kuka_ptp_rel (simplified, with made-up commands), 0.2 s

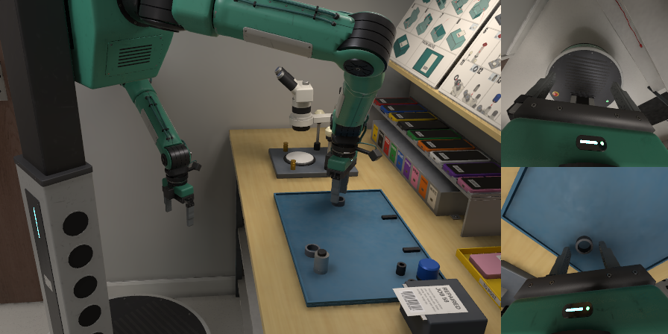R joints 75 59 -121 94 76 -48 115, 492 -415 841, -1 0 -100, -95 -32 1, 56. L joints 39 18 -115 88 33 -60 99, 269 46 652, 0 0 -100, 0 -100 0, 110. Torso joints 810. Base. Camera -518 -1132 1494, 62 66 -43, 73 -68 2

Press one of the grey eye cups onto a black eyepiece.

R: PTP_REL {A1 -1.73, A2 -1.09, A3 0.18, A4 -1.84, A5 -0.20, A6 1.36, A7 -0.14}
